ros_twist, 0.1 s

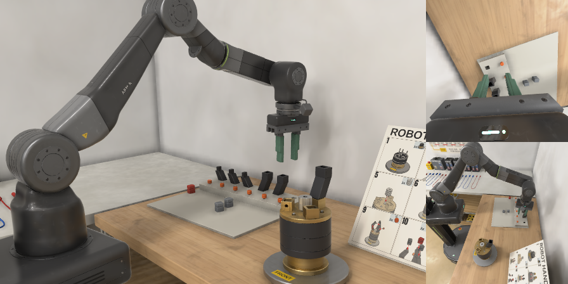R 691 -169 162, 0 4 -100, -94 33 1, 37. Base. Camera -393 -896 466, 72 67 -19, 67 -74 -4

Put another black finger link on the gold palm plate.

twist: {linear: {x: 0.120, y: 0.128, z: -0.077}, angular: {x: -0.01, y: 0.00, z: 0.62}}
gripper: {position: 0.037}
cmd_vel: {linear: {x: 0.000, y: 0.000}, angular: {z: 0.00}}
